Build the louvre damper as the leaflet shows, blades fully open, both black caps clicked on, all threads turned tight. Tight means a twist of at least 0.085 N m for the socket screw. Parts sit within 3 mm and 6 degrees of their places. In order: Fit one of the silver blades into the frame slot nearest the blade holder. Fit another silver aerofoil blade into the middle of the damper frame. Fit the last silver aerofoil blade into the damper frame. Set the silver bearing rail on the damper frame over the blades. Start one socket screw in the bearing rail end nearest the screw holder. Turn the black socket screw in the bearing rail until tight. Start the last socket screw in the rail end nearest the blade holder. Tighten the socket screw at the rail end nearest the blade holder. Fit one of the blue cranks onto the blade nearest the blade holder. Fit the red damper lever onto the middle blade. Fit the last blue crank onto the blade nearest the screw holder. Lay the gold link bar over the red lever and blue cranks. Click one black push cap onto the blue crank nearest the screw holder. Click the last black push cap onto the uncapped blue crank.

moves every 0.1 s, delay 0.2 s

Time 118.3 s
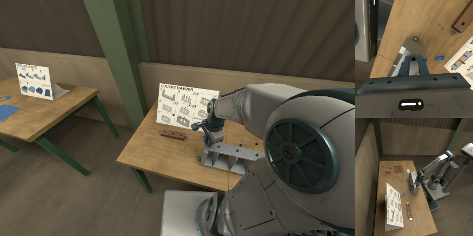C544 R540629336499600500457499590020e537521262

R500500500500454500500
R501500500500476500500
hold
hold
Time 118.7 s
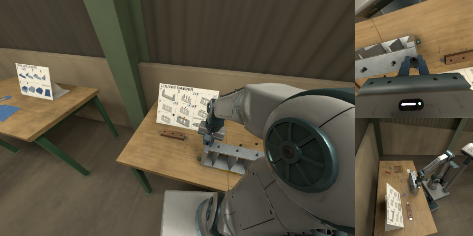C544 R540629336499600500407500536020e537521263

R499500500500500500480
hold
R500500500
hold
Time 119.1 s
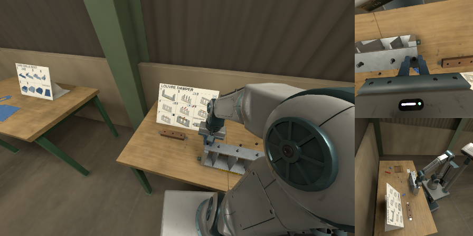C544 R540629336499600500404499529012e537521263

R500500500500512500500
R500500500500534500500
R500500500500552500500
R500500500500558500500
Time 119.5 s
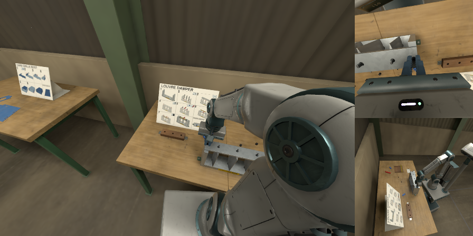C544 R540629336499600500405499530009e537521263

R500500500500559500500
R500500500500559500500
R500500500500559500500
R500500500500558500500
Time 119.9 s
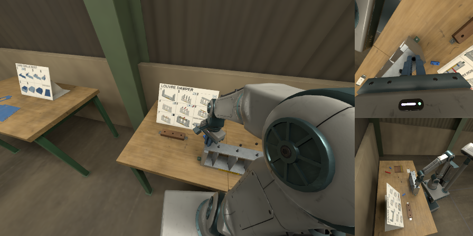C544 R540629336499600500455500590009e537521262

R500500501500558500500
R500500501500559500500
R500500501500559500500
R500500501500559500500
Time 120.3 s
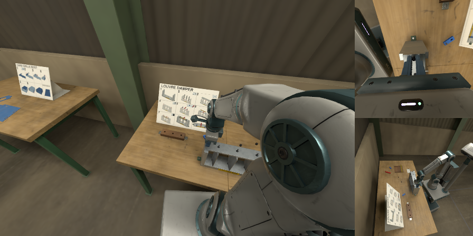C544 R540629336499600500535500594009e536521262

R500500501500558500500
R500500501500558500500
R500500501500559500500e495501501
R500500501500559500500
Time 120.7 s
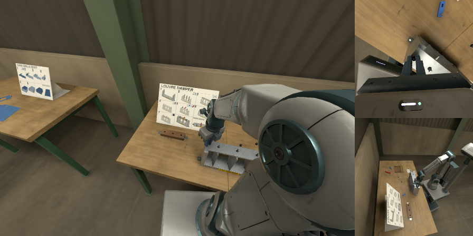C544 R540629336499600500593501538009e535521262

R500500501500559500500
R501500501500559500500
R501500501500559500500
R501500501500559500500
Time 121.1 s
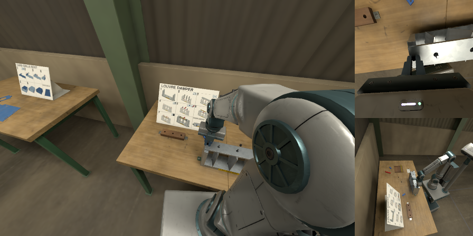C544 R540629336499600500591501458009e534521262

R501500501500558499500
R501500501500558499500
R501500501500559500500
R501500500500559500500e493501501
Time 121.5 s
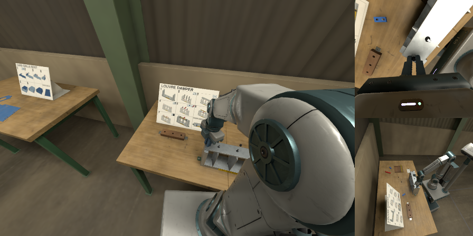C544 R540629336499600500531500405009e533521263

R501500500500559500500
R501500500500559499500
R501500500500559499500
R501500500500558499500
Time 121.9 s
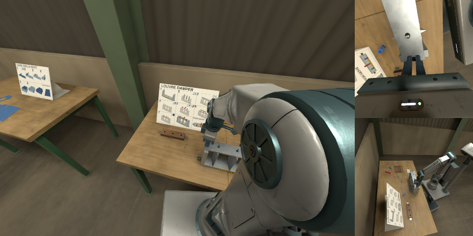C544 R540629336499600500451499413009e531521263

R501500500500546500500
R501500500500525500500
hold
hold
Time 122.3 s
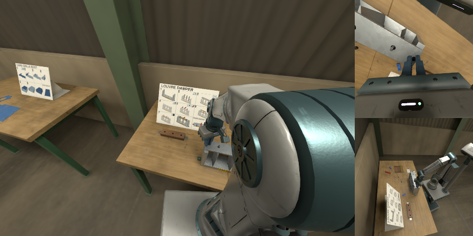C544 R540629336499600500404499471009e528522263

hold
R500500500500500500511
hold
hold
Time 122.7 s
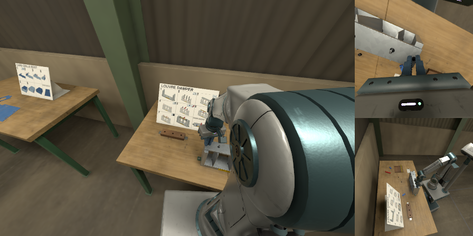C544 R540629336499600500403499478009e528522263

hold
R500500500500487500500
R501500500500465500500
R501500500500448500500
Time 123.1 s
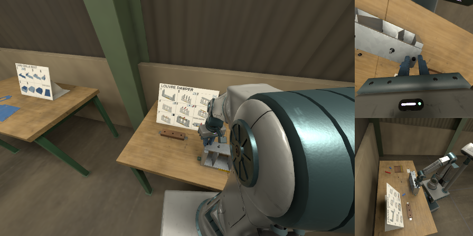C544 R540629336499600500403499477020e528522263

R500500500500443500500
R500499500500442500500
R500499500500441500500
R500500500500441500500
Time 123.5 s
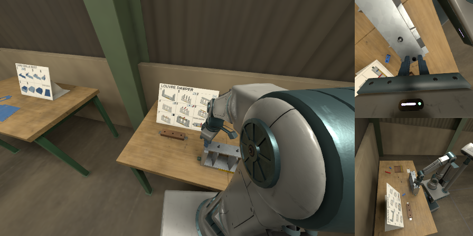C544 R540629336499600500433499426020e531521263

R500500500500441500500e501500500
R500500500500442500500
R500500500500442501500
R500500500500441501500
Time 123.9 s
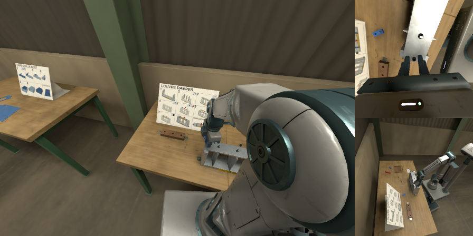C544 R540629336500600500509500400020e532521263

R501500500500441500500
R500500499500441500500
R500500499500441500500
R500500500500441500500
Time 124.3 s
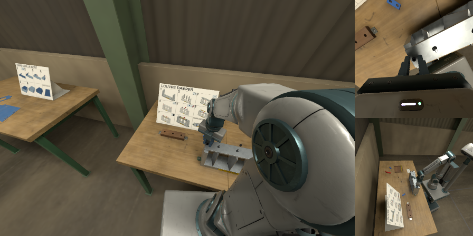C544 R540629336499600500585501447020e534521262

R500500500500442500500
R500500500500442500500
R500499500500441500500
R500499500500441500500
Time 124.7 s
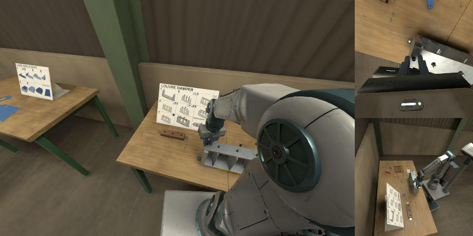C544 R540629336499600500599501516020e535521262

R500500500500441500500
R500501500500442500500
R500500500500442500500e498500500
R500500500500441500500
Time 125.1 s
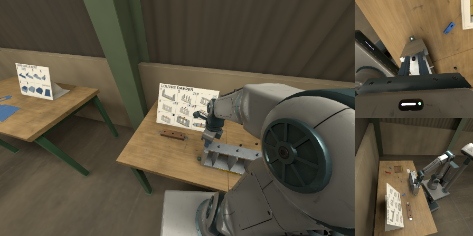C544 R540629336499600500546500589020e536521262

R500500500500441501500
R500500500500441501500
R501499500501442500500
R500500500501441500500
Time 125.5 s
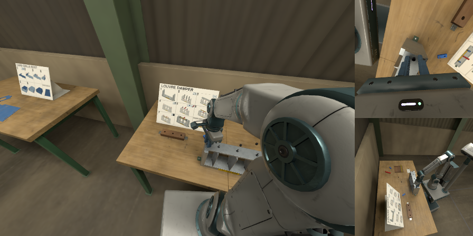C544 R540629336499600500467500594020e536521263

R500500500500441500500
R500500500500454500500
R500500500500476500500
hold
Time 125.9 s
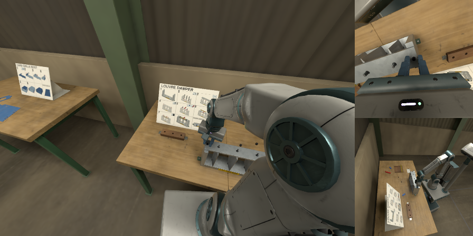C544 R540629336499600500409499541020e537521262

R500500500500499500500
R500500500500500500480
hold
hold
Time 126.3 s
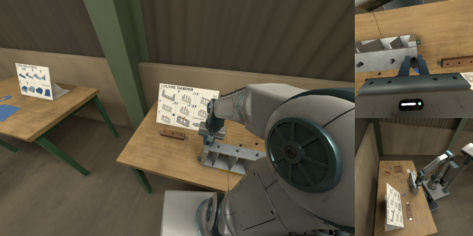C544 R540629336499600500404499529020e537521262

hold
R500500501500512500500
R500500501500534500500
R500500501500552500500
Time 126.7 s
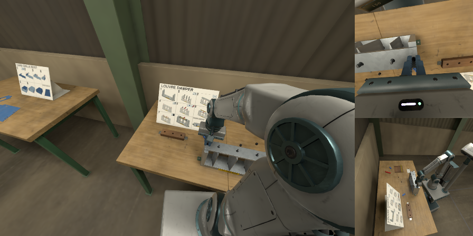C544 R540629336499600500405499530009e537521262

R500500501500558500500
R500500501500559500500
R500500501500559500500
R500500501500559500500
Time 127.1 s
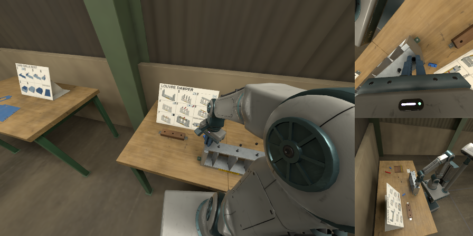C544 R540629336499600500446500584009e537521263

R500500501500559500500
R500500501500559499500
R500500501500560499500e494500500
R500500501500559500500
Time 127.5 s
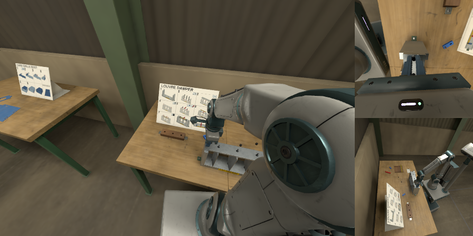C544 R540629336499600500515500599009e537521262

R500500501500559500500
R500500501500559500500
R500500501500559500500
R500500501500559500500
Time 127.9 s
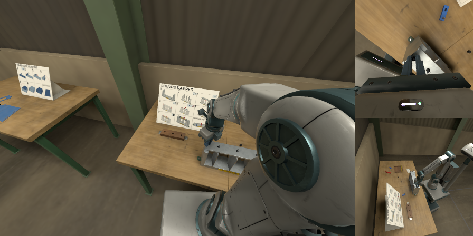C544 R540629336499600500588501547009e535521263

R500500501500559500500
R500500501500559500500
R500500501500559500500
R500500500500559499500
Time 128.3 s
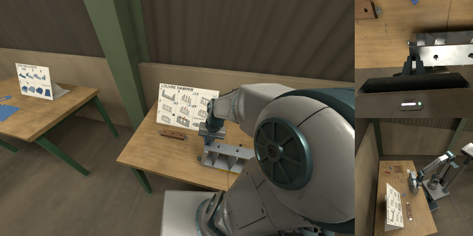C544 R540629336499600500595501467009e534521263

R500500500500558499500
R500500500500558499500
R500500500500559500500e493501500
R500500500500559500500
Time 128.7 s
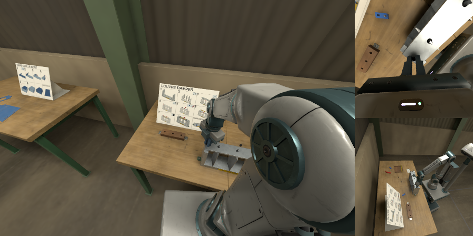C544 R540629336499600499541500409009e533521263

R500500500500559499500
R500500500500558499500
R500500500500559500500
R500500500500559500500
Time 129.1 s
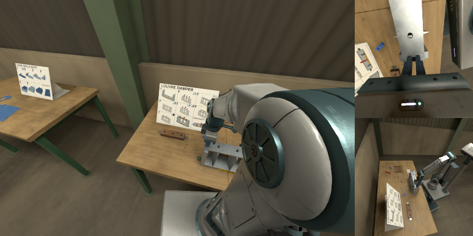C544 R540629336499600499460499408009e531521263

R500500500500559499500
R500500500500546499500
R500500500500524500500
R500500500500507500500
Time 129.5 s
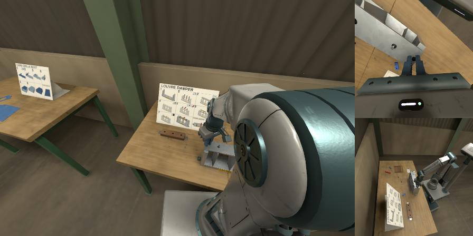C544 R540629336499600499406499466009e529522263

hold
hold
R500500500500500500511
hold
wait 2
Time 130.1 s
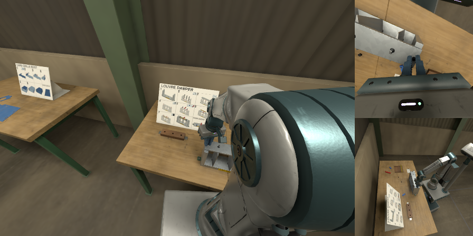C544 R540629336499600500403499478009e528522263

hold
hold
R500500500500496500500
R500500500500477500500
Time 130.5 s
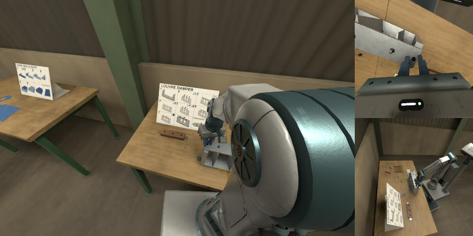C544 R540629336499600500403499478020e528522263

R501500500500456500500
R501500500500444500500
R500499500500442501500
R500500500500441501500
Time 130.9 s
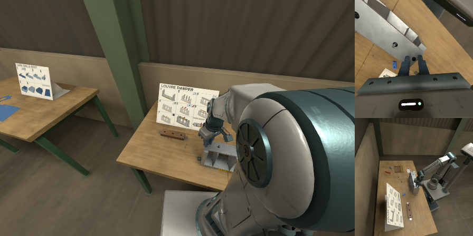C544 R540629336499600499414499450020e530522263

R500500501500441501500
R500500500500441500500
R500499500500442500500
R500500500500441500500e499500499
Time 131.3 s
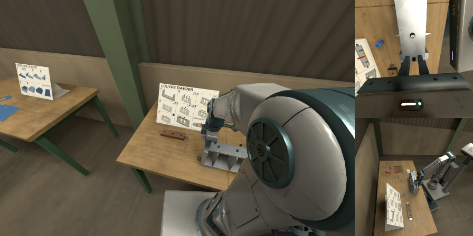C544 R540629336499600500478499402020e532521263

R500500500500441501500
R500500500500442501500
R500500500500442500500
R501500500500441500500
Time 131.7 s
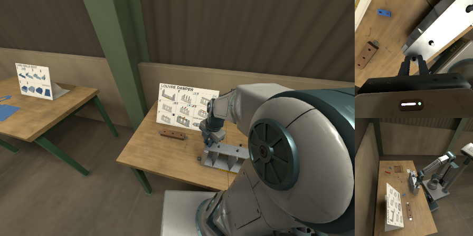C544 R540629336499600500565500424020e533521263

R500500500500441500500
R500499500500441500500
R500500500500441500500
R500500500500441500500
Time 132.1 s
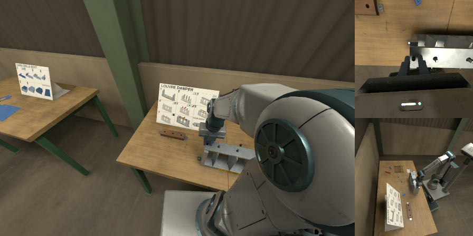C544 R540629336499600500600501495020e534521262

R500500500500442501500
R500500500500442501500
R500500500500441500500
R500500500501441500500
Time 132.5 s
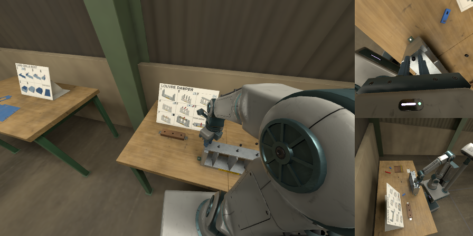C544 R540629336499600500572501570020e536521262

R500500500501441500500
R500500500500441500500
R500500500500441500500
R500500500500442500500
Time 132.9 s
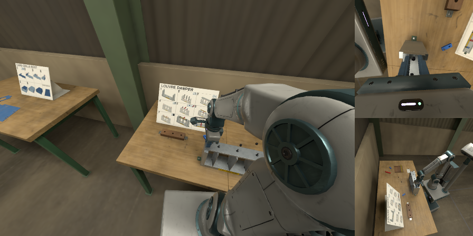C544 R540629336499600500497500600020e537521262

R500500500500442500500
R500500500500441500500e498499500
R500499500500445500500
R501499499501464500500
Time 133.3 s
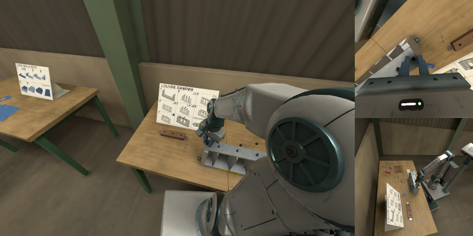C544 R540629336499600500425500566020e538521262

R500500500
hold
R500500500499500500480
R500500500
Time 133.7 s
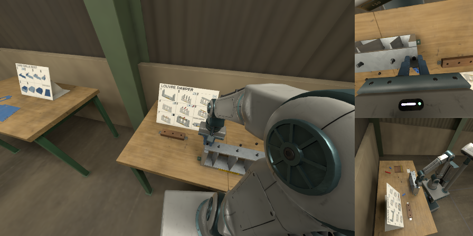C544 R540629336499600500404499529020e537521262

hold
hold
R500500500500504500500
R500500500500523500500
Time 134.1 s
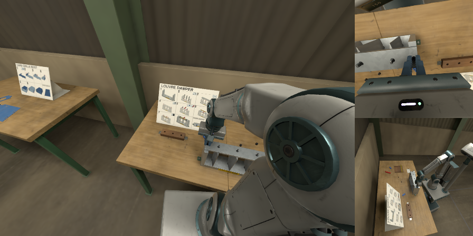C544 R540629336499600500404499529009e537521263

R500500500500544500500
R500500500500556500500
R500500500500558500500
R500500500500559500500
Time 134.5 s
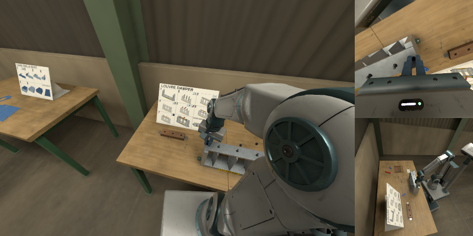C544 R540629336499600500417499556009e537521263

R500500500500559500500
R500500500500559500500
R500500500500559500500
R500500501500559500500
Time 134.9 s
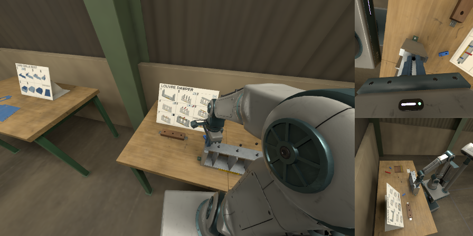C544 R540629336499600500495500600009e536521262

R500500501500558500500
R500500501500558500500
R500500501500559500500
R500500501500559500500
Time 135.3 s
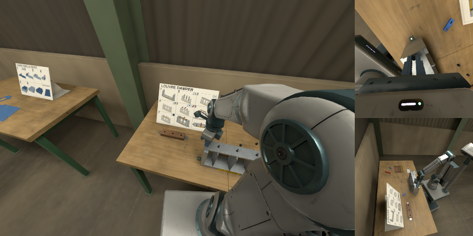C544 R540629336499600500570500572009e536521262

R500500501500559500500
R500500501500559500500
R500500501500559500500e495500502
R501500501500558500500
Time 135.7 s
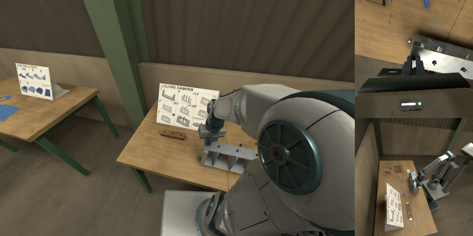C544 R540629336499600500600501508009e535521262

R501500501500558500500
R501500501500559500500
R501500501500559499500
R501500501500559499500
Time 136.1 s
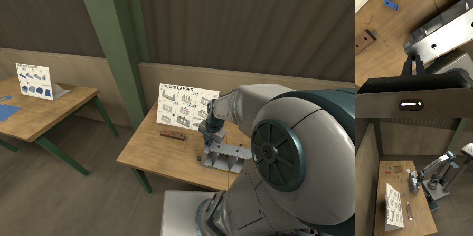C544 R540629336499600500566501425009e533521262

R501500501500558499500
R501500501500559500500
R501500500500559500500e493501500
R501500500500559500500
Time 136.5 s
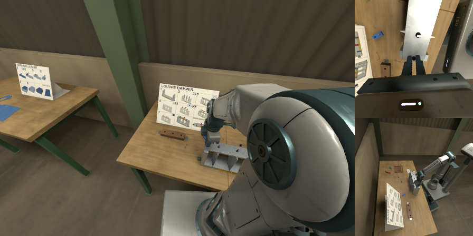C544 R540629336499600500491500400009e533521263

R501500500500558499500
R501500500500558499500
R501500500500555499500
R501500500500536500500
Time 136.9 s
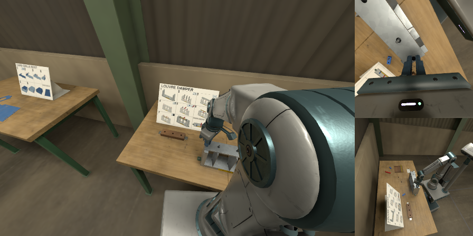C544 R540629336499600500421499439009e530521263

R501500500500515500500
hold
hold
R500500500500500500511
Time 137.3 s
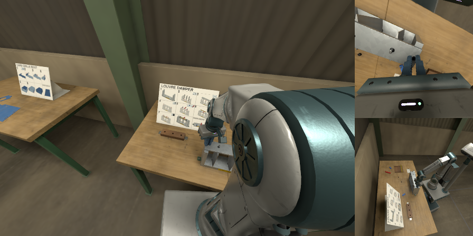C544 R540629336499600500403499478009e529522263

hold
hold
hold
R500500499500495499500
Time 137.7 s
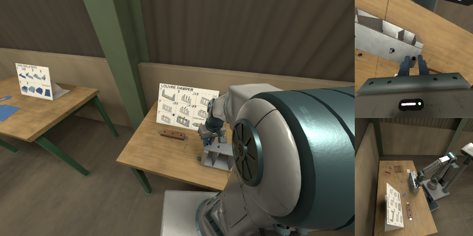C544 R540629336498600500402499478020e529522263

R501500500500476500500
R500500500500455500500
R501500500500444500500
R500499500500441500500
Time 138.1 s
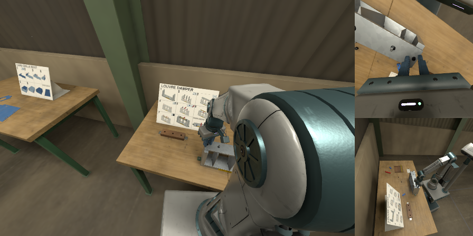C544 R540629336499600500409499458020e529522263

R500499500500440500500
R500500500500440501500
R500500500500441501500e501500500
R500500500500441500500
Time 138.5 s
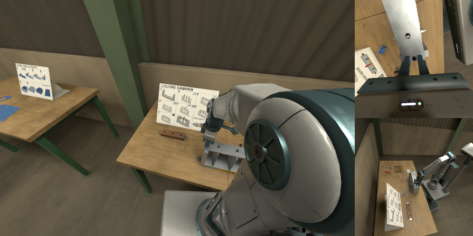C544 R540629336500600500470500405020e532521263

R500500500500441500500
R500500500500440500500
R501500500500440500500
R500500500500440500500
